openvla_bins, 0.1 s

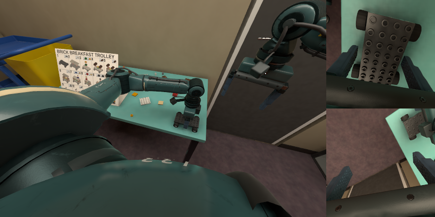R 273 -35 373, 0 68 73, -82 -42 39, 110. L 128 61 582, 0 68 73, 31 -69 65, 79. Base. Head 35 47. Camera 498, 0 -68 -73

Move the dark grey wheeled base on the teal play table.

128 128 128 128 128 128 255 128 128 128 128 127 127 90 128 128 128 128 128
